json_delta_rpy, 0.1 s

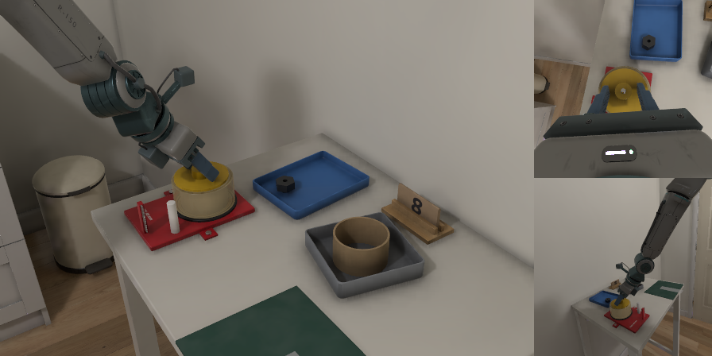R 559 89 943, 57 10 -82, 17 -99 0, 50. Base. Camera 159 -698 1457, 48 70 -53, 81 -58 -4

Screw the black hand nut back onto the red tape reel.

{"arm": {"position": {"x": -0.4, "y": 0.3, "z": 6.0}}}
